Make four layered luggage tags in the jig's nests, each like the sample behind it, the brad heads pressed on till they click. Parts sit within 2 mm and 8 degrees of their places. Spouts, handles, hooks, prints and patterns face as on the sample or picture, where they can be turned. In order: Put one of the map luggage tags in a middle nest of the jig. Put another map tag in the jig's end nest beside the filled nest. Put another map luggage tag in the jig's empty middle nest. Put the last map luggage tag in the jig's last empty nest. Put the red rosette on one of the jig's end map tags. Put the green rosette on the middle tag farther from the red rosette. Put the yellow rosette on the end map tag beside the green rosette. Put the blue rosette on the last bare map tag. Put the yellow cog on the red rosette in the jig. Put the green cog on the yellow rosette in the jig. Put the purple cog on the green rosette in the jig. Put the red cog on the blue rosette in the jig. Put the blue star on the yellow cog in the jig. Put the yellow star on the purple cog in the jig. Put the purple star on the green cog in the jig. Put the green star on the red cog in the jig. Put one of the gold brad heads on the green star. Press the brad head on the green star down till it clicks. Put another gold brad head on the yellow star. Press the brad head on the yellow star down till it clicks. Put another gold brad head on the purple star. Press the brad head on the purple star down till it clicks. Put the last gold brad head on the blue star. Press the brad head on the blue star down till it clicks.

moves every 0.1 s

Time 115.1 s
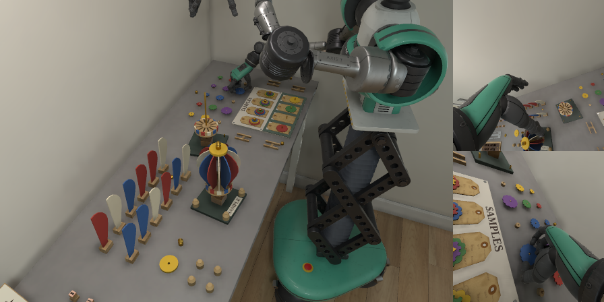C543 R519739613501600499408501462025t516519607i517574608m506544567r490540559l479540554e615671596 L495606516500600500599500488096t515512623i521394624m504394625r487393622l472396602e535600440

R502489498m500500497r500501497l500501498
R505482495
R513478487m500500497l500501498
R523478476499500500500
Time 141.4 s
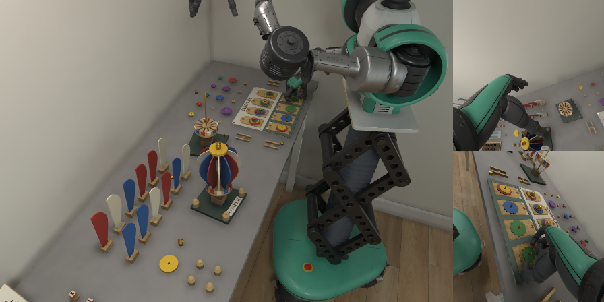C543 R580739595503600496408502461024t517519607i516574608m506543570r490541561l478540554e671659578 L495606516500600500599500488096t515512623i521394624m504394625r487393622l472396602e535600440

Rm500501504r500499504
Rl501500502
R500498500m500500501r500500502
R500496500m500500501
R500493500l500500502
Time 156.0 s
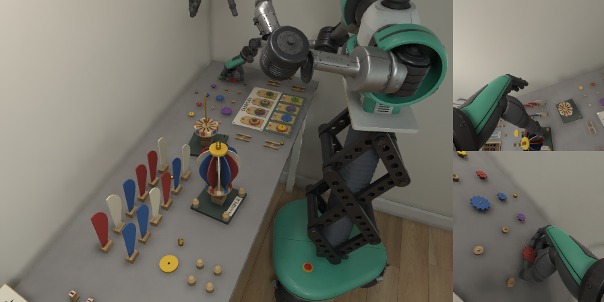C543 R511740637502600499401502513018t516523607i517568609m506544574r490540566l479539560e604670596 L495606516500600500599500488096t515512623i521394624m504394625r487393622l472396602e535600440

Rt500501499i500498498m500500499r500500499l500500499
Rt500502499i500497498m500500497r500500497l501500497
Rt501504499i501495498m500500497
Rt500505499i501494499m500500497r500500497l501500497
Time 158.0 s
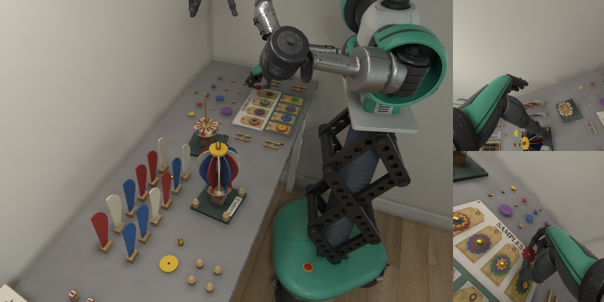C543 R539727600501600498401501514018t517523607i517568608m506545563r490543556l478542551e645674583 L495606516500600500599500488096t515512623i521394624m504394625r487393622l472396602e535600440

R534500456
R534500456
R534500456
R534501456499499500500
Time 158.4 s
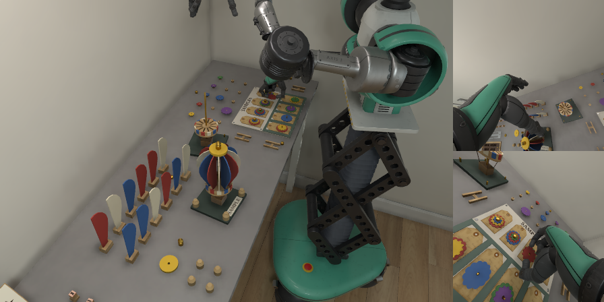C543 R552727582501600498401501514018t517523607i517568608m506545563r490543556l478542551e660671572 L495606516500600500599500488096t515512623i521394624m504394625r487393622l472396602e535600440

R533503457
R532506458498500499500e529481479
R527510464e522482490
R519515475e514486501
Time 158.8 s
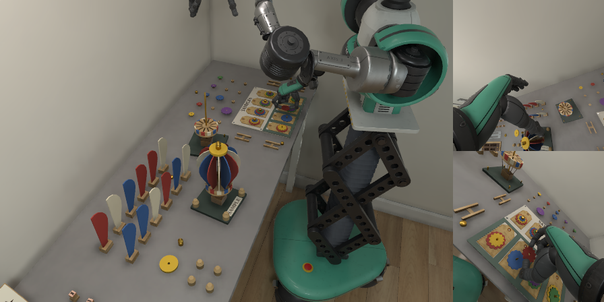C543 R566731564502600496401502513018t517523607i517568608m506545563r490543556l478542551e671664562 L495606516500600500599500488096t515512623i521394624m504394625r487393622l472396602e535600440

R510515487e506493505
R504512496
R501508499
R500504500
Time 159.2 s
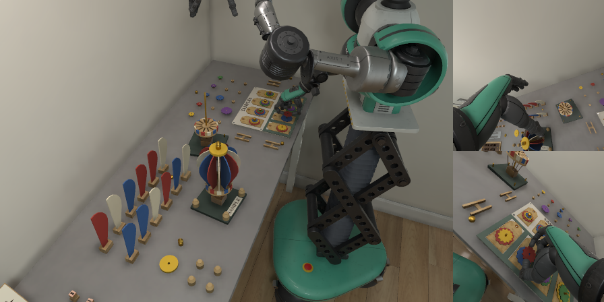C543 R567735562502600496401502513018t517523607i517568608m506545563r490543556l478542551e672663563 L495606516500600500599500488096t515512623i521394624m504394625r487393622l472396602e535600440

hold
hold
hold
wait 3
R499501500501502500500
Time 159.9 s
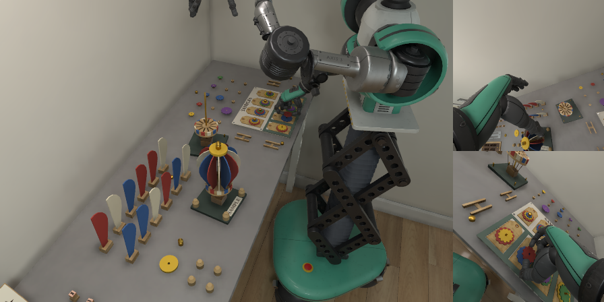C543 R567735562502600496401502513018t517523607i517568608m506545563r490543556l478542551e672663563 L495606516500600500599500488096t515512623i521394624m504394625r487393622l472396602e535600440

R499502500502504499500e498504495
R499503500
R499503500501502499500e497502505
R499503501
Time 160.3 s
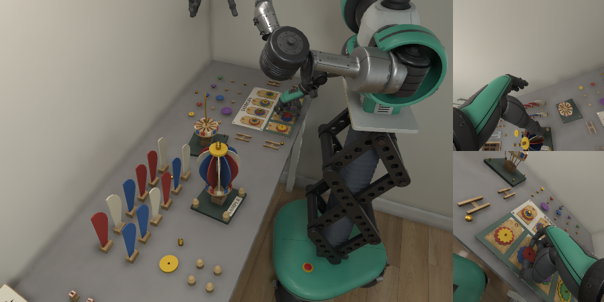C543 R567737562503600498402503517018t517523607i517568608m506545563r490543556l478542551e671664563 L495606516500600500599500488096t515512623i521394624m504394625r487393622l472396602e535600440

R500504500t499506497
R500505500
R500506499
R500505500
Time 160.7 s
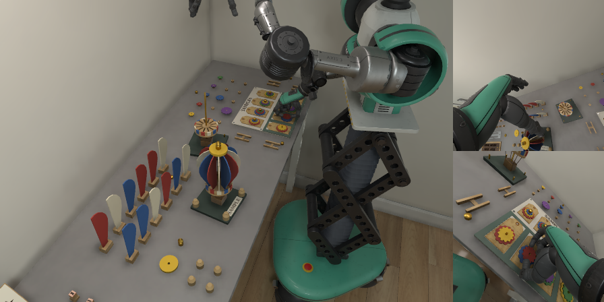C543 R567739562503600498402503517018t517523607i517569608m506545563r490543556l478542551e671665563 L495606516500600500599500488096t515512623i521394624m504394625r487393622l472396602e535600440

R500504500
hold
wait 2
R500500499t500503499i501496499
R500501500t501500500i500499500
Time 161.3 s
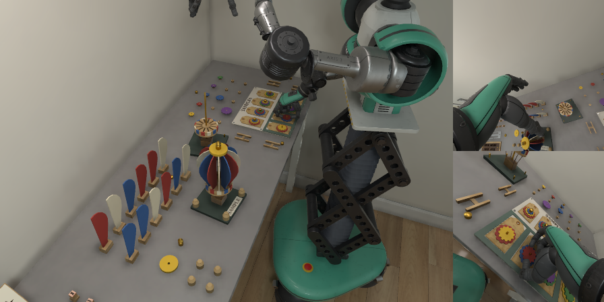C543 R567740562503600498402503517018t517523607i517569608m506545563r490543556l478542551e670665563 L495606516500600500599500488096t515512623i521394624m504394625r487393622l472396602e535600440

Rt500499500i500501500
R500500500t500498500i500502500
Rt499497500i499503500
Rt499496500i499505500m500499505r500498504l500499504
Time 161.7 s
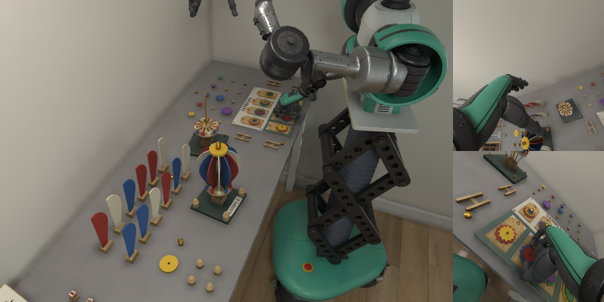C543 R567740562503600498402503517022t516521607i517571608m506545563r490543556l478542551e670665563 L495606516500600500599500488096t515512623i521394624m504394625r487393622l472396602e535600440

Rm500498507r500499504l500499503
Ri500503499m500499507r500498507l501498506
Rm500500506l500499503
Rr500499505l500500503
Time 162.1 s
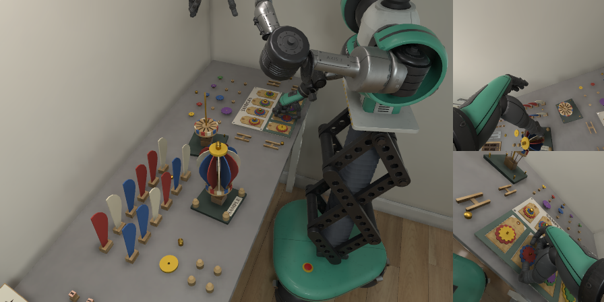C543 R567740562503600498402503517025t516518607i516575607m506543573r490540564l478540557e670665563 L495606516500600500599500488096t515512623i521394624m504394625r487393622l472396602e535600440

Rt500501499r500500502l500500502
R500499500r500500502
R500496500m500500501
R500493500l501500501
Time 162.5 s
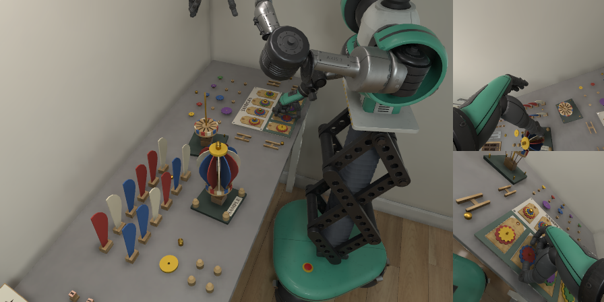C543 R567739562503600498402503517025t516519606i516575607m506543574r490540566l478539559e670665563 L495606516500600500599500488096t515512623i521394624m504394625r487393622l472396602e535600440

R500490500
R496486502t501504500i500495500
R490481505500502500500t500502500i500498500m500500499r500500499
R478479511500504500500i500499500m500501500r499500500
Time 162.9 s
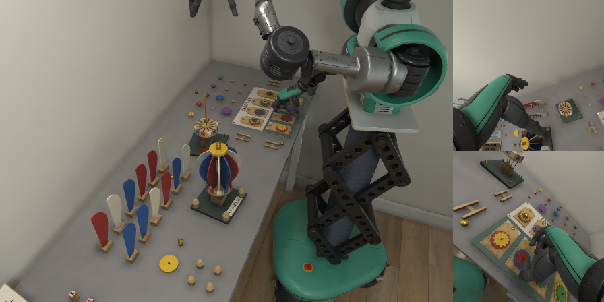C543 R564733563503600498402503519021t516522606i517572607m506543574r490540566l479539559e670665564 L495606516500600500599500488096t515512623i521394624m504394625r487393622l472396602e535600440

R464483518500506500500t500498500i500499500r499500500
R454488523501507500500t500501500i500497499m500500499r500500499l500500499
R450493525501508500500t501502500i500498500m500499500r501500500l500499500
R450496525501508500500i500499500
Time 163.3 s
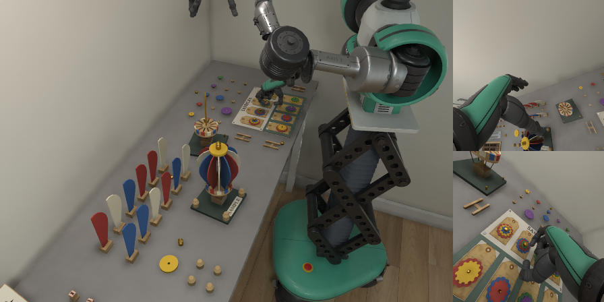C543 R546728573503600498404503529019t517522606i517570607m506543574r490540566l479539559e656675565 L495606516500600500599500488096t515512623i521394624m504394625r487393622l472396602e535600440

R450498524500507501500i500500501m500500501r500500501l500500501
R450499524500507501500t500501500i500499500
R450500525501508501500t500503499i501496499m500500498r500501498l500501498
R450500525501508500500t500500501i500501500m500501500r500501500l501500500
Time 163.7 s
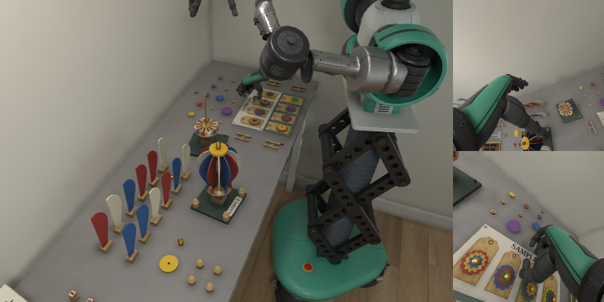C543 R526728584502600498408503539016t517525606i517568607m506543573r490541565l479540559e635683568 L495606516500600500599500488096t515512623i521394624m504394625r487393622l472396602e535600440

R450500524501507500500t500499501i500501501m500500501r500500501
R450499524501507501500m500500501r500500501l500500501
R451499525501508501500
R451500525501508501500
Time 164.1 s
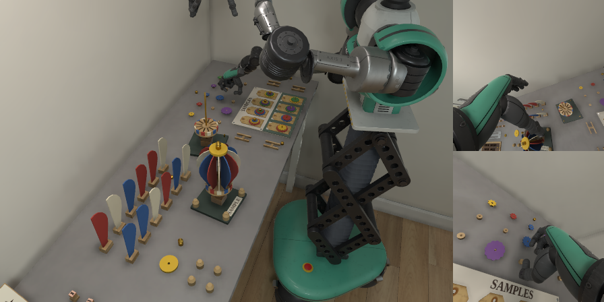C543 R506728594502600498413503549018t517523607i517570608m506544574r490541566l479539560e613684570 L495606516500600500599500488096t515512623i521394624m504394625r487393622l472396602e535600440

R450500525501508501500
R451502524501507501500
R452506523502507501500
R461511519502507500500
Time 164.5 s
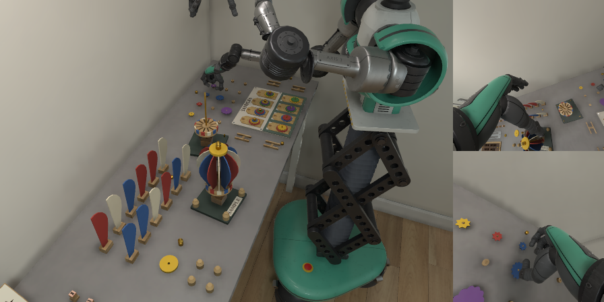C543 R489729603502600498418502557018t517523607i517570608m506544574r490541566l479539560e592678571 L495606516500600500599500488096t515512623i521394624m504394625r487393622l472396602e535600440

R473515513501506500500
R486515507501504501500
R495512503
R500507501
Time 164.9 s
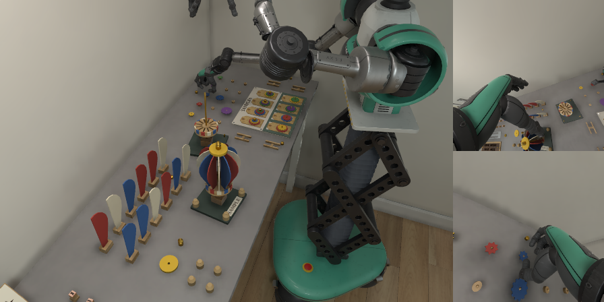C543 R481735607501600499421501562018t517523607i517570608m506544574r490541566l479539560e582672571 L495606516500600500599500488096t515512623i521394624m504394625r487393622l472396602e535600440

R501504500
hold
hold
hold
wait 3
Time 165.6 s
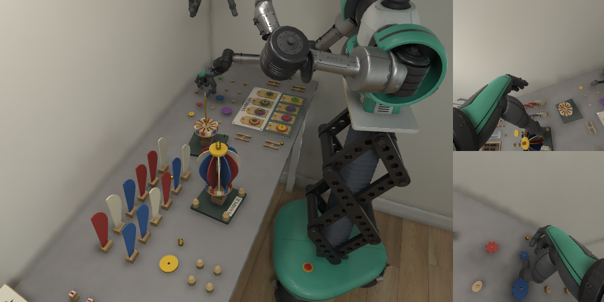C543 R481736607501600500421501562018t517523607i517570608m506544574r490541566l479539560e582673571 L495606516500600500599500488096t515512623i521394624m504394625r487393622l472396602e535600440

R500503500e500499504
R500507499e500498506
R501509499e499498506
R501509499499500500500e498498504
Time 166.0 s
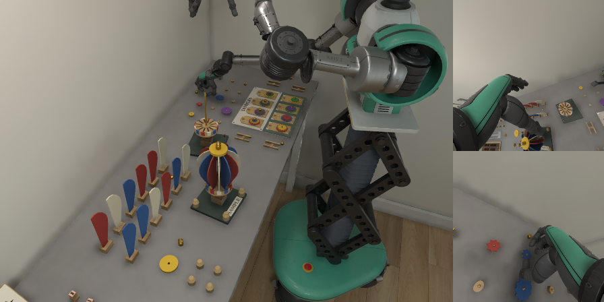C543 R481738607501600500421501562018t517523607i517570608m506544574r490541566l479539560e582672573 L495606516500600500599500488096t515512623i521394624m504394625r487393622l472396602e535600440

R500508500
R500506500t500503500i500497500
R500503500t500505500i500495500
R500502500i500495500
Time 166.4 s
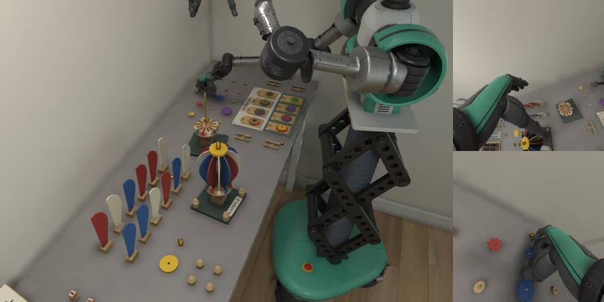C543 R481741607501600499421501562013t517527607i517566608m506543574r490541566l479539560e581671573 L495606516500600500599500488096t515512623i521394624m504394625r487393622l472396602e535600440

Ri501495500
R500500500t501502500i501495500
Rt501502500i501495500
Rt500499499i500498499
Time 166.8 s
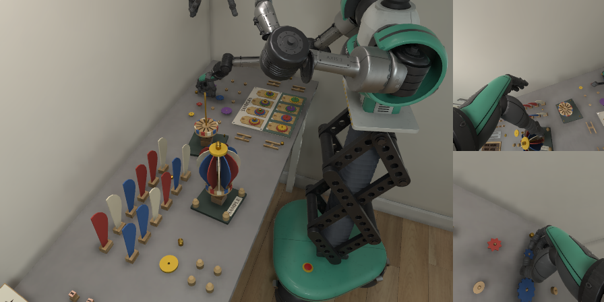C543 R481741607501600499421501562010t517528607i518563609m506543574r490541566l479539560e581671573 L495606516500600500599500488096t515512623i521394624m504394625r487393622l472396602e535600440

Rt500502498i500496497m500500498r500500498l500500498
Rt500505497i501494496m500500497r500500497
Rm500500497l501500497
Rt500504498m500500497r500500497
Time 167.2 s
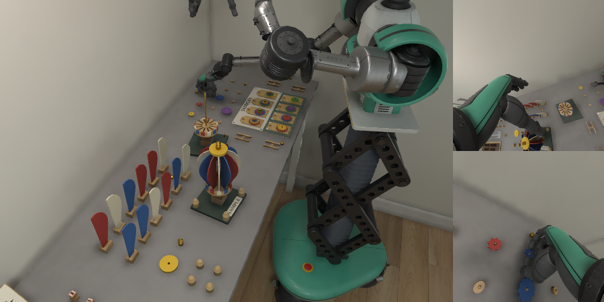C543 R481741607501600499421501562010t517529606i518564608m506544571r490541563l479539557e581671573 L495606516500600500599500488096t515512623i521394624m504394625r487393622l472396602e535600440

R500498500m500500497r500500497l501501498
R500496500m500500497l500500498
R500493500m500500497r500500497l500500498
R503487498500499500500
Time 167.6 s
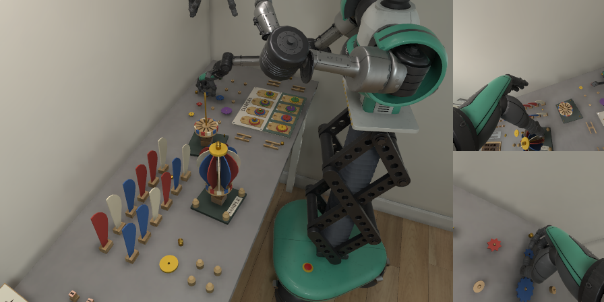C543 R481739607501600499421502562010t518529607i518563608m506544567r491540560l479540554e581671573 L495606516500600500599500488096t515512623i521394624m504394625r487393622l472396602e535600440

R506480495500496500500m500500497r499500497l500501498
R517477488500493500500
R530477478500490500500m500500497r500501498l500501498
R541482470499488500500
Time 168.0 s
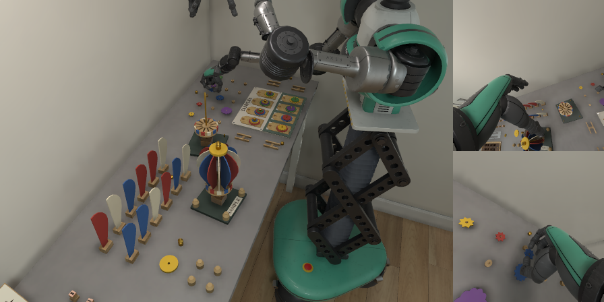C543 R487731602501600499416501555010t518529607i518563608m506544564r490541558l478541552e592677574 L494606516500600500599500488096t515512623i521394624m504394625r487393622l472396602e535600440

R546487466499487500500
R548493465499487500500m500501499r499501499l500501499
R548497464498488500500
R548499464498488500500
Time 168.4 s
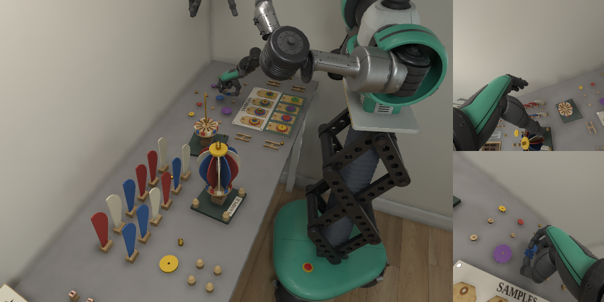C543 R508727586500600498407501537010t518529607i518563608m506545563r490542556l478542551e613682574 L495606516500600500599500488096t515512623i521394624m504394625r487393622l472396602e535600440

R548500465499487500500
R548501465499487500500
R548501465499488499500
R548501464498488499500
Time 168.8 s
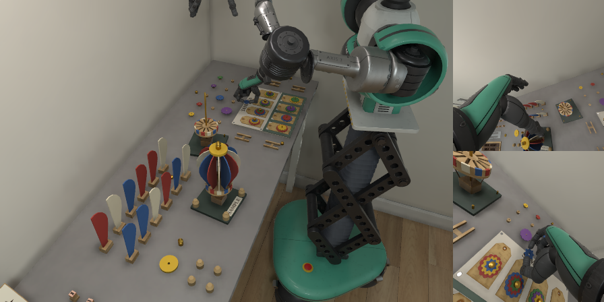C543 R527727572500600498402501521010t518529607i518563608m506545563r490542556l478542551e633682574 L495606516500600500599500488096t515512623i521394624m504394625r487393622l472396602e535600440

R548500465499487500500
R548500465499487500500
R548501465499488499500
R547503466498488499500
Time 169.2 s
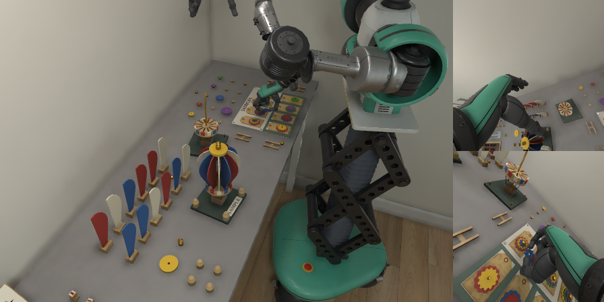C543 R546728557501600497400501503010t518529607i518563608m506545563r490542556l478542551e651675574 L495606516500600500599500488096t515512623i521394624m504394625r487393622l472396602e535600440

R546506466498488500500
R538510471499489500500
R527515480499491500500
R514516490500494499500
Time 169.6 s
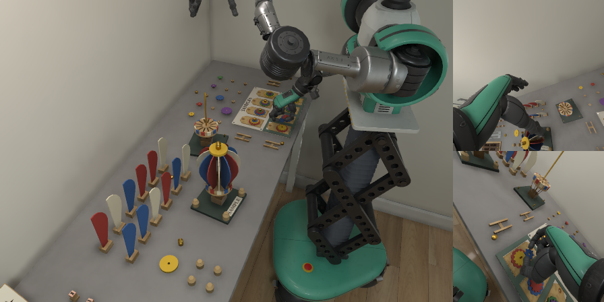C543 R560732546501600496401501488010t518529607i518563608m506545563r490542556l478542551e662668575 L495606516500600500599500488096t515512623i521394624m504394625r487393622l472396602e535600440

R506513496
R501507499500499500500
R500503500
R500501500
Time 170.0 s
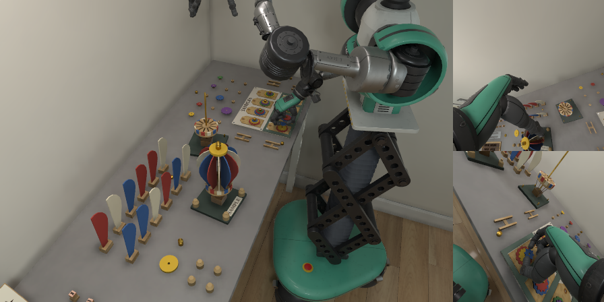C543 R560735546502600496401501487010t518529607i518563608m506545563r490542556l478542551e663668575 L495606516500600500599500488096t515512623i521394624m504394625r487393622l472396602e535600440

hold
hold
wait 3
R499501500500500499500
R498502500501499498500
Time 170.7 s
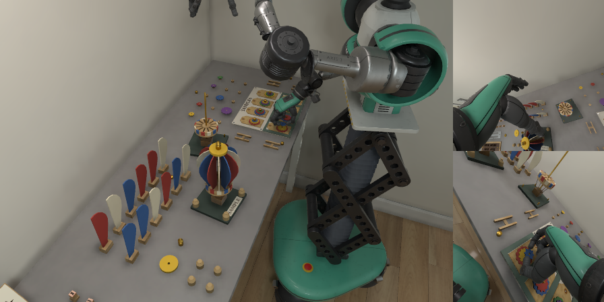C543 R560736546502600496401502487010t518529607i518563608m506545563r490542556l478542551e662668575 L495606516500600500599500488096t515512623i521394624m504394625r487393622l472396602e535600440

R498503500
R499503500501499499500
R501504500
R501505500
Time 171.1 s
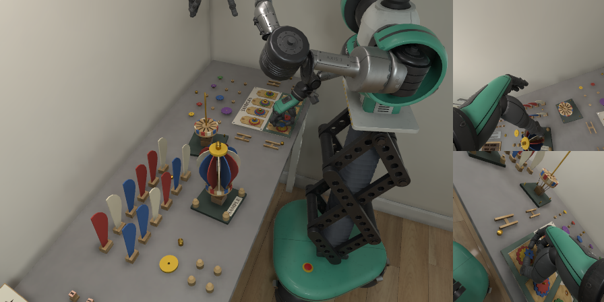C543 R560737546504600497401504486010t518529607i518563608m506545563r490542556l478542551e661669575 L495606516500600500599500488096t515512623i521394624m504394625r487393622l472396602e535600440

R501504500
R500503500
R500503500
R500503499t499504497i501494498r500501499
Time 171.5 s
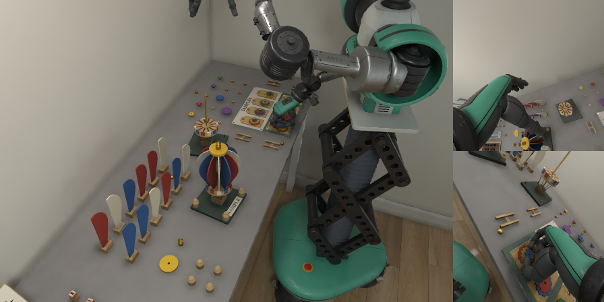C543 R560739546504600497401504486010t518529607i518563608m506545563r490542556l478542551e661669575 L495606516500600500599500488096t515512623i521394624m504394625r487393622l472396602e535600440

hold
hold
hold
R499500501
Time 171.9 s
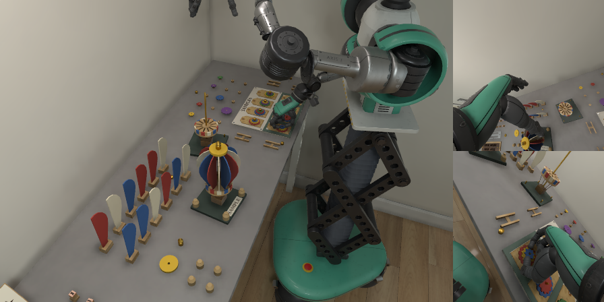C543 R560739546504600497401504486010t517529606i518564609m506545563r490543556l478542551e661669575 L495606516500600500599500488096t515512623i521394624m504394625r487393622l472396602e535600440

Rt500503499i501495498
Rt500501499i500498499
R500501500t500499500i500501500
Rt500498500i500502500
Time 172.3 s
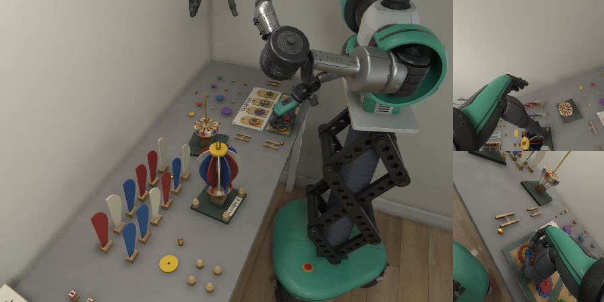C543 R560739546504600497401504486011t517529606i518564609m506545563r490543556l478542551e660669575 L495606516500600500599500488096t515512623i521394624m504394625r487393622l472396602e535600440

R500500500t500497500i500503500
Rt500497500i500503500
Rt499496500i499505500m500500502r500499501l500499501
Rt500498500m500499506r500499502
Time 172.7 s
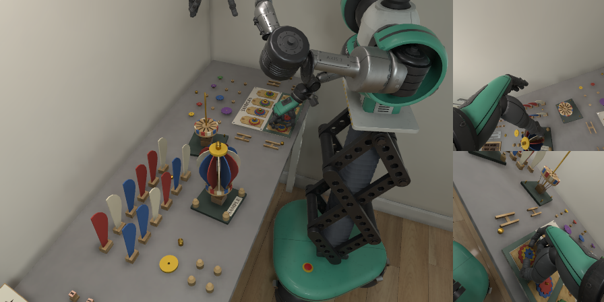C543 R560739546504600497401504486017t517524606i517569609m506544564r490542556l478541551e660669575 L495606516500600500599500488096t515512623i521394624m504394625r487393622l472396602e535600440

Ri499502499r500498506l501498505
Ri500500499m500500506r500499504l501499503
Rm500500506l501499505
Rr500501504l500499504
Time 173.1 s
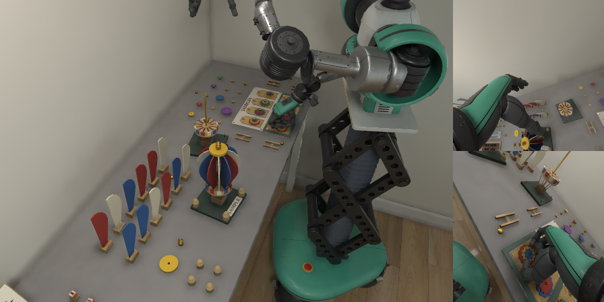C543 R560739546504600497401504486017t517524606i517570608m506544572r490541561l479540556e660669575 L495606516500600500599500488096t515512623i521394624m504394625r487393622l472396602e535600440

R500499500l500499504
R500496500m500500501
R500493500r500500502l501500501
R500491500
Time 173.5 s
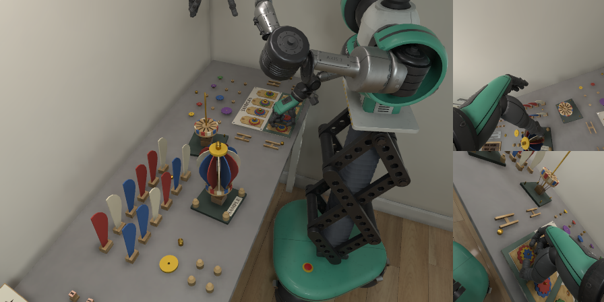C543 R560738546504600497401504486017t517524606i517570608m506544574r490541565l479539559e661669575 L495606516500600500599500488096t515512623i521394624m504394625r487393622l472396602e535600440

R496487501t500499500r500499501
R489482503500501500500r500499501
R476480506500503500500
R462483508500504500500
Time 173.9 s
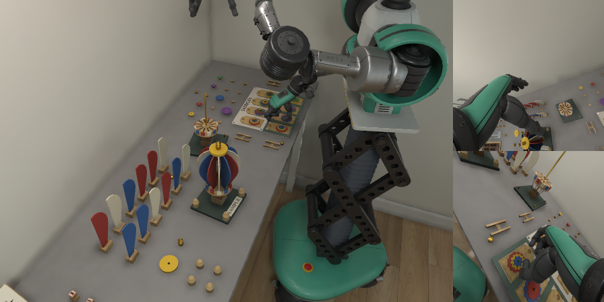C543 R553731548504600497401503488018t517523606i517570608m506544574r490540566l479539560e658671576 L495606516500600500599500488096t515512623i521394624m504394625r487393622l472396602e535600440

R451488511501504500500
R446493512501504501500
R445497512501504501500
R446499512500504501500
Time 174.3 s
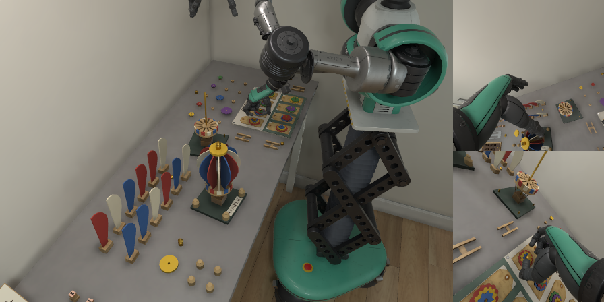C543 R532728553503600498400503494018t517523606i517570608m506544574r490540566l479539560e640680575 L495606516500600500599500488096t515512623i521394624m504394625r487393622l472396602e535600440

R446499512500504501500
R446499513501504501500
R445499513501504501500
R445500513501505501500
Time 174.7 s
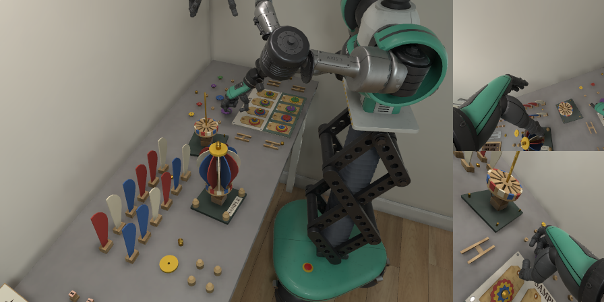C543 R510728559503600498400503500018t517523606i517570608m506544574r490540566l479539560e619683574 L495606516500600500599500488096t515512623i521394624m504394625r487393622l472396602e535600440

R446500512501505501500
R446500512501505501500
R446499513501504501500
R446500513501504501500
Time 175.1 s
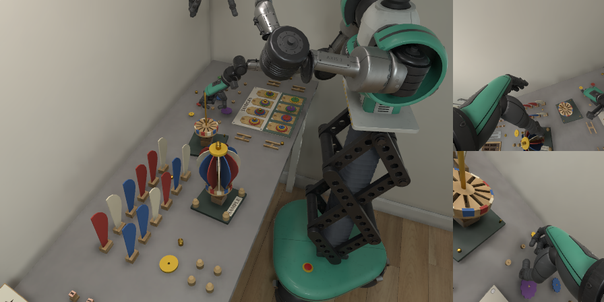C543 R488728564503600499400503506018t517523606i517570608m506544574r490540566l479539560e598680571 L495606516500600500599500488096t515512623i521394624m504394625r487393622l472396602e535600440

R447502512501504501500e449479497
R448506512501505501500e448472500
R456511511501504501500e455470501
R470515508500504501500e467476497
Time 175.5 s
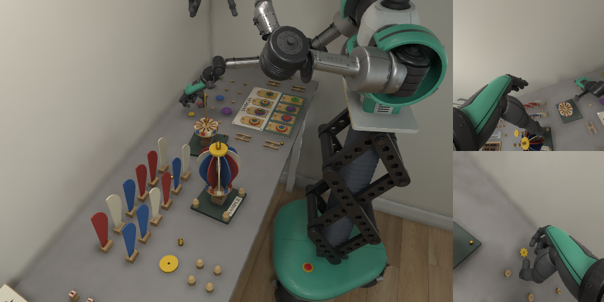C543 R468731569503600499401503512018t517523606i517570608m506544574r490540566l479539560e577670570 L494606516500600500599500488096t515512623i521394624m504394625r487393622l472396602e535600440

R485516505e481486495
R495512502e493494494
R500507500501500501500e499499497
R501503500e501500499
